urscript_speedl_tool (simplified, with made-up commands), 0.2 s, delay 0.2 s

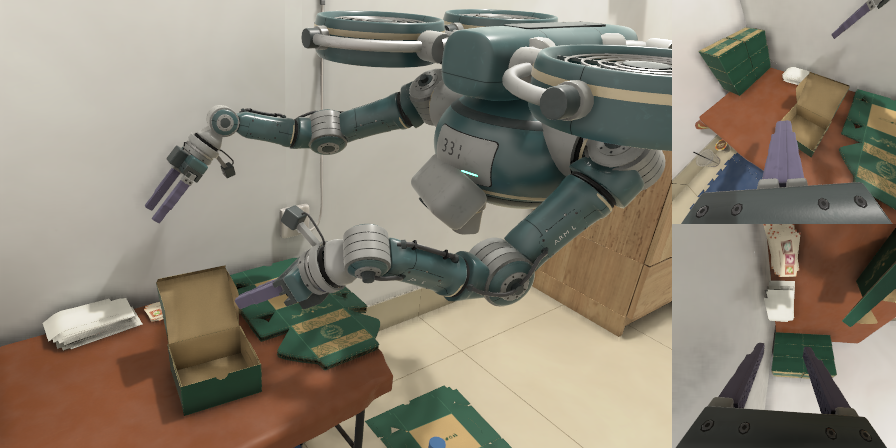R -354 462 982, -58 74 -33, 49 0 -87, 57. L -121 459 668, -75 57 33, 40 0 92, 0. Camera 1077, 1 44 90, 100 -3 0

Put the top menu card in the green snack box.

right: speedl(in_tool([0.056, 0.001, 0.063, 0.00, 0.00, 0.00]), a=5)
right: rq_move(73)
left: speedl(in_tool([-0.069, 0.000, 0.048, 0.00, 0.00, 0.00]), a=5)
left: rq_move(255)
